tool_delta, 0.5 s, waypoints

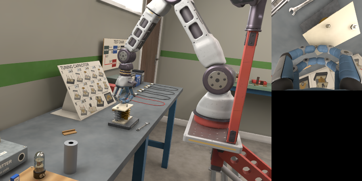R -37 350 1215, 0 100 0, -75 0 -66, 5, tips 18 -11 130, 18 10 131, -18 5 130, -18 -6 130. Base. Camera 442, 2 22 97, 100 -9 0

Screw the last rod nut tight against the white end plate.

R511483501500500637495t500506496i500486492m500490493r500510494 B500500500
